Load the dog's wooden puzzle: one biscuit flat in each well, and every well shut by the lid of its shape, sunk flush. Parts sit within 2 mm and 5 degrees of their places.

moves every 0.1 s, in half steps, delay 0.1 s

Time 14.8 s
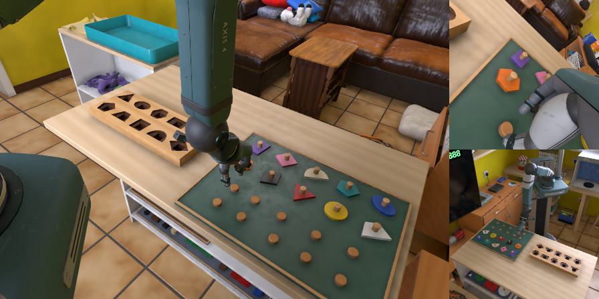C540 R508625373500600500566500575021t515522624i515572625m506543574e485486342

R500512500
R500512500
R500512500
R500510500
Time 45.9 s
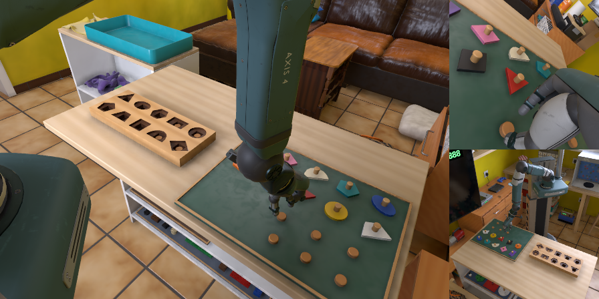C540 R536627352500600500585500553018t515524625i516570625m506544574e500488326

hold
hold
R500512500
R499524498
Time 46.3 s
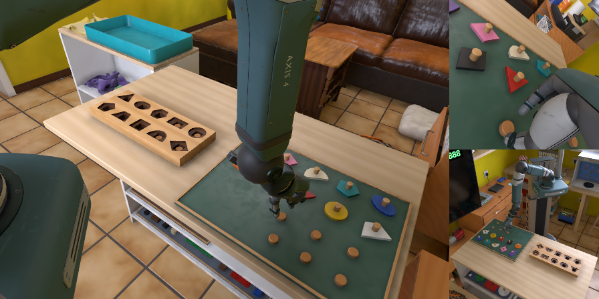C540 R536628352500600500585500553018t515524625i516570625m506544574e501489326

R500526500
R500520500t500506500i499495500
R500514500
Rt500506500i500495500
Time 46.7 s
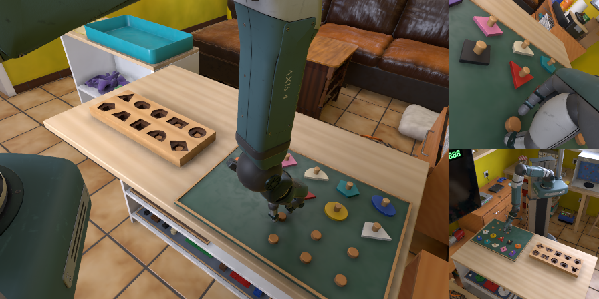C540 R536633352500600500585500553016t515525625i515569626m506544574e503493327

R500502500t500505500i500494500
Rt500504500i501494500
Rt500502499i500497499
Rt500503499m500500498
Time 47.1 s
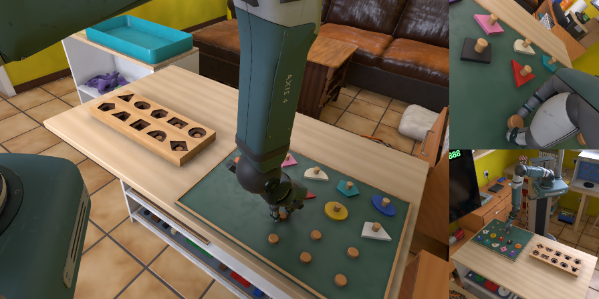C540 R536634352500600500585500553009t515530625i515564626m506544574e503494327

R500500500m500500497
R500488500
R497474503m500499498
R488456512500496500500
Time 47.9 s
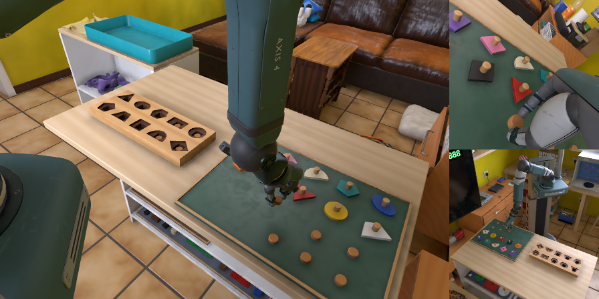C540 R533624356500600500583500556008t515530625i515564625m506543571e496485329

R427500580500474500500
R425500581500474500500
R423500581501476502500
R424500583501476502500
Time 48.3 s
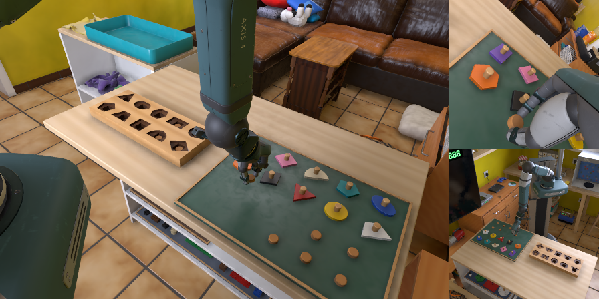C540 R516623374501600500569500572008t515530625i515564625m506543571e487484339

R425500581500476500500
R425500581500476500500
R423500581500476500500
R423500581500476500500
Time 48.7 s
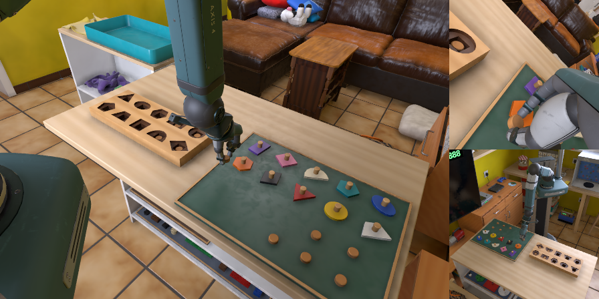C540 R501623391500600500555500584008t515530625i515564625m506543571e477485348

R423500580501478502500
R424500579501480502500
R424500579502480499500
R424498579502480499500
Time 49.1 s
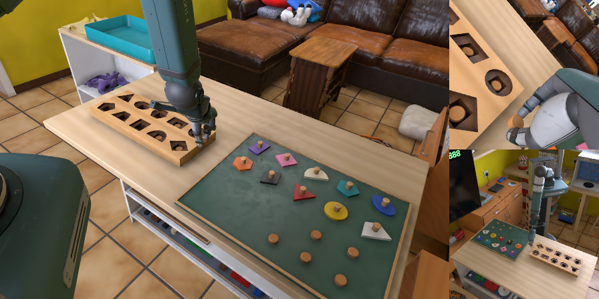C540 R487623406500600499541501591008t515530625i515564625m506543571e466487355

R423498580500480500500
R424500577500482500500
R424500579501484502500
R424500579501484502500
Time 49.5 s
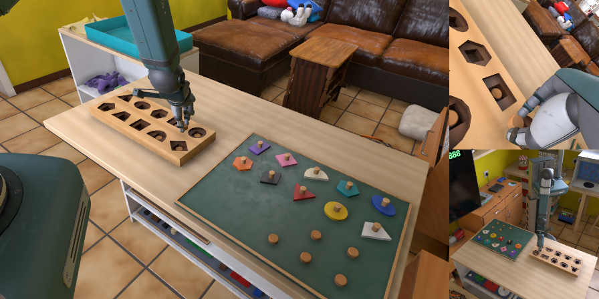C540 R470623425500600499525501597008t515530625i515564625m506543571e456491360

R425500576502484499500
R430500572502484499500
R438502565502488499500
R454504545501492502500
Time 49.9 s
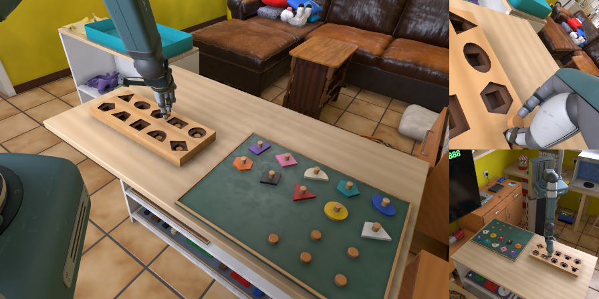C540 R454623441500600499514501599008t515530625i515564625m506543571e447497365

R470506527500496500500
R486506514
R495508504
R498504501502500499500
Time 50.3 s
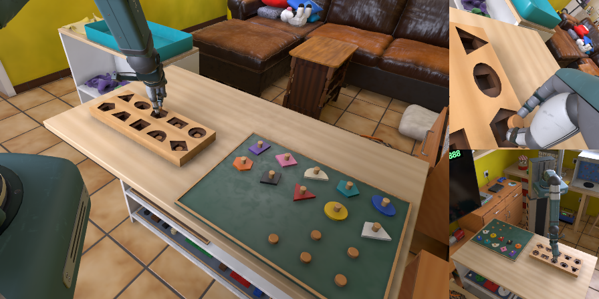C540 R448624448500600499509501600008t515530625i515564625m506543571e444502367

hold
hold
R501508497
R501516497
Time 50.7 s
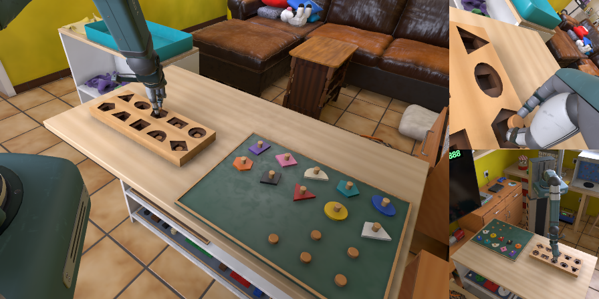C540 R447625449500600500509500600008t515530625i515564625m506543571e443502367

R501516497
R500510500t501502499
R500506500t500501500i500499500
Rt500499500i500501500
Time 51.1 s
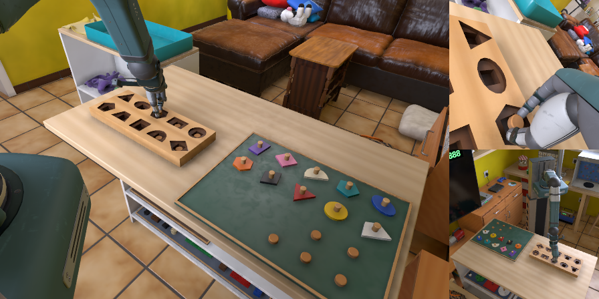C540 R448628448500600500509500600008t515530625i515564625m506543571e444504368

Rt500497500i500503500
Rt500495500i500506500
Rt500494500i500506500m500500502
Rt500496500i500503500
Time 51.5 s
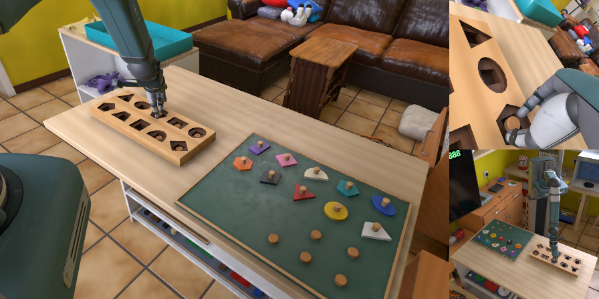C540 R448628448500600500509500600013t515528625i515567625m506543571e444504368

Rm500500502
Rm500500502
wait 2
R500486500t501498500
R503474497
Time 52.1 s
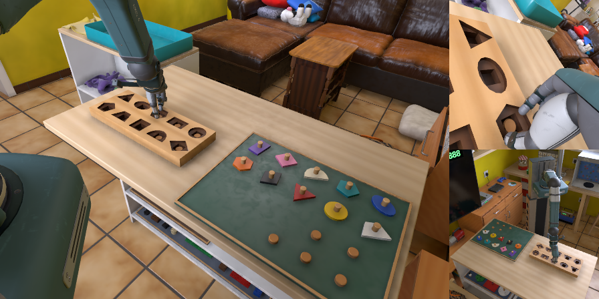C540 R448628448500600500509500600017t515525624i515570626m506543574e444504368

R518472475500504500500t500499500
R536478451500508500500
R552486431500512500500t500501500
R561496418498514501500
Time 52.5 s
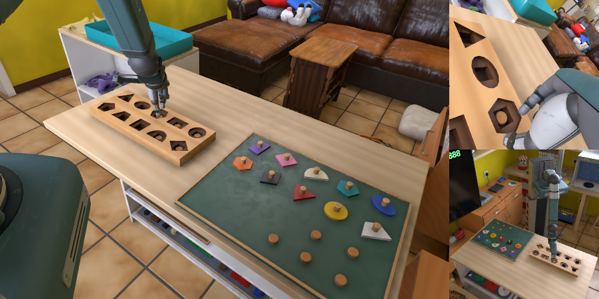C540 R451623443500600500512500599019t515523624i515570626m506543574e446497365

R565500412498516501500
R567500412500516500500
R567500412500516500500
R567502412497518499500
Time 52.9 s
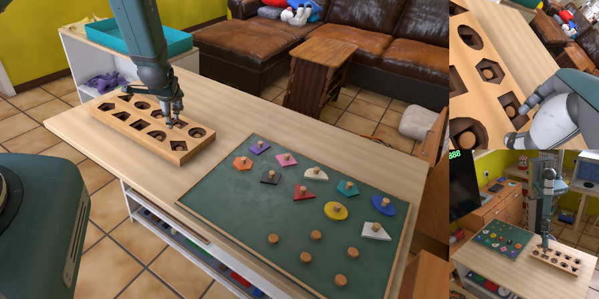C540 R465622425500600501523499597018t515524624i515570626m506543574e453490360

R567502412498518501500
R570500413500520500500
R569500411500520500500
R569500411497522499500
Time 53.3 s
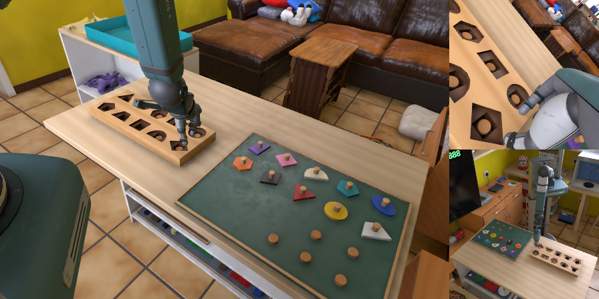C540 R477622408500600501535500594018t515524624i515570626m506543574e463485355

R569500411498522501500
R569502411500524500500
R569502411500524500500
R571500410499526498500
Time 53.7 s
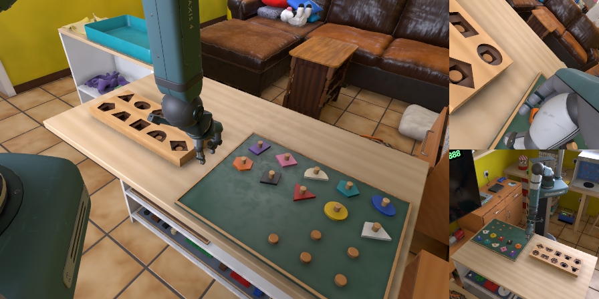C540 R492622387500600501552500585018t515524624i515570626m506543574e474483348

R570500408500528500500
R568500409498528501500
R568500409497528499500
R570500408499528498500
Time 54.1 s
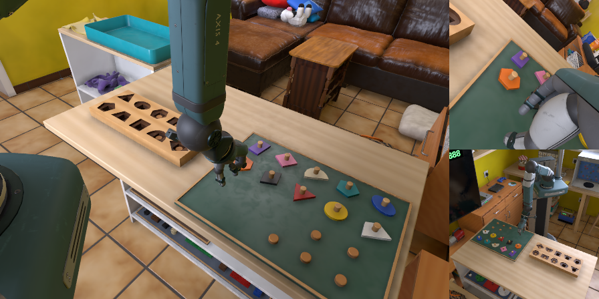C540 R506622368499600500568500573018t515524624i515570626m506543574e485482339

R570500408499530498500
R568502409498530501500
R564508413498528501500
R557516422499524498500
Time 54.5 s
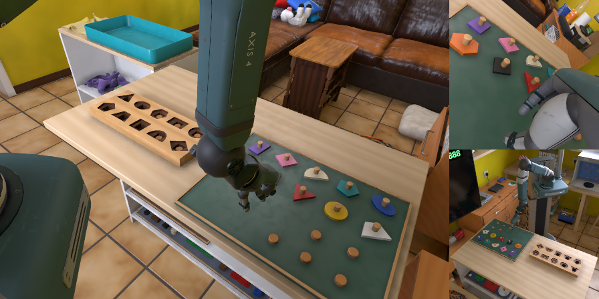C540 R519622351500600501581500559018t515524624i515570626m506543574e495482327

R542520446499516498500
R524522469499508498500
R509516485
R504510494500502500500
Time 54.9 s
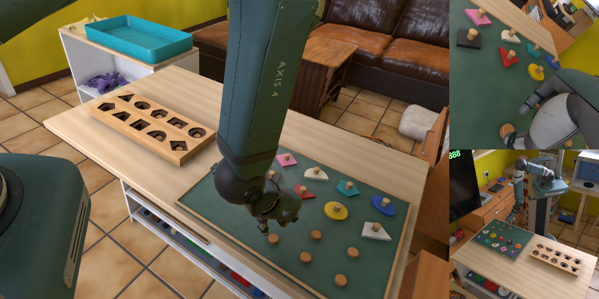C540 R529626338500600500589500546018t515524624i515570626m506543574e502486320

hold
hold
hold
R500512500
